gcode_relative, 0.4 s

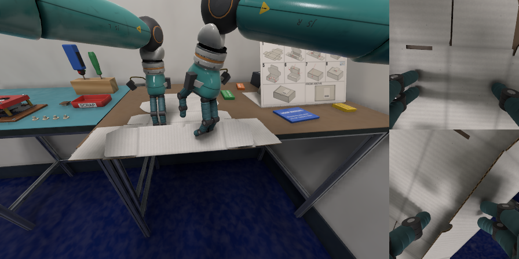R 495 -32 861, 15 21 -96, -80 -55 -25, 61, tips 0 -39 145, 12 40 145, -12 38 147. L 597 63 819, -1 -1 -100, 100 1 -1, 93, tips 0 57 145, 12 -53 147, -12 -53 147. Base. Head -6 35. Camera 191 -9 1043, 82 -8 -57, -10 -99 0

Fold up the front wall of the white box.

T1 G91 G1 X-8.3 Y-0.1 Z8.9 A0.9 B-1.7 C0.8 S44.3
T1 M100 (index) 0.0 -2.8 0.4
T2 G91 G1 X0.0 Y0.0 Z0.0 A0.0 B0.0 C0.0 S96.8
T2 M100 (thumb) 0.0 -1.1 1.0
T2 M100 (index) 0.0 -1.1 0.1
